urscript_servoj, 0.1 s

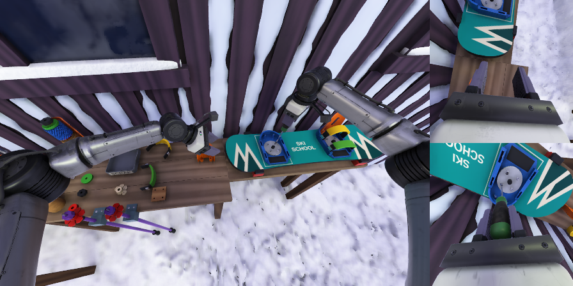R joints 88 47 -83 76 87 -95 -8, 618 -361 226, 0 0 -100, -59 80 0, 29. L joints 87 27 -95 95 109 -44 -32, 536 -35 207, 0 -71 -71, -100 0 0, 50. Torso joints 302. Base. Head -6 55. Camera 232 -8 661, 57 -6 -82, -11 -99 0
servoj([1.5281, 0.8246, -1.4426, 1.3249, 1.5171, -1.6541, -0.1392]) # right
rq_move(177) # right
servoj([1.5264, 0.4720, -1.6498, 1.6610, 1.9048, -0.7636, -0.5529]) # left
rq_move(119) # left
set_torso([0.302])
set_base([0.000, 0.000, 0.0000])
set_head([-0.1068, 0.9598])

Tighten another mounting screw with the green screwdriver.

servoj([1.5227, 0.8212, -1.4414, 1.3183, 1.5163, -1.6509, -0.6671]) # right
rq_move(254) # right
servoj([1.5225, 0.4715, -1.6516, 1.6600, 1.9025, -0.7605, -0.5550]) # left
set_torso([0.305])
set_base([0.000, 0.000, -0.0003])
